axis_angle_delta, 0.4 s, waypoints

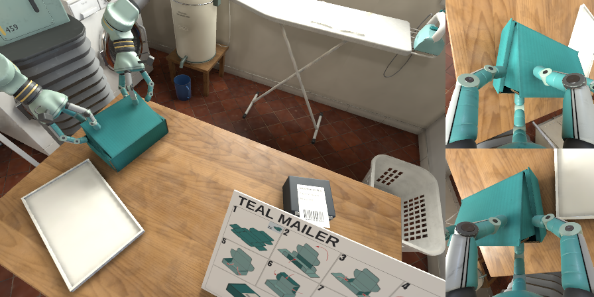R 497 -98 930, 46 32 -83, -59 -58 -56, 47, tips 0 -31 147, 26 15 146, -29 16 147. L 498 85 930, 45 -33 -83, 59 -58 56, 48, tips 0 32 147, 27 -16 146, -28 -17 147. Base. Camera 1069 -206 1466, -33 48 -81, 78 62 5

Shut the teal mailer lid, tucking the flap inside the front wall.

right position: -0.4 -0.2 -0.3; rotation: -0.70 0.67 0.24 5.2; gripper: 4.4; thumb: 0.0 0.1 -0.1; index: 0.0 0.0 0.1; middle: 0.2 0.0 -0.1
left position: -0.3 0.1 -0.2; rotation: 0.65 0.58 -0.48 5.3; gripper: 4.6; thumb: 0.0 0.0 0.0; index: 0.1 0.0 0.0; middle: 0.3 0.1 -0.1
base: 0.0 0.0 0.0
